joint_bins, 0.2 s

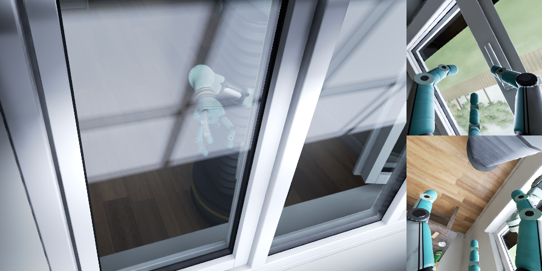R joints 117 10 -82 99 -103 121 142, 383 27 1290, 0 0 -100, 0 100 0, 142, tips 0 -82 147, 71 41 147, -71 41 147. L joints 18 24 -7 102 1 -126 22, 472 539 1011, 16 92 -36, -99 17 -1, 70, tips 0 43 146, 37 -21 146, -37 -21 146. Torso joints 486. Camera 858 1280 1722, -33 -70 -63, -93 36 8

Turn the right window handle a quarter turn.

128 128 128 128 128 128 128 255 128 128 128 128 128 128 128 128 128 127 123 128 118 111 121 140 125 128 128 128 128 128 128 128 128 128 128
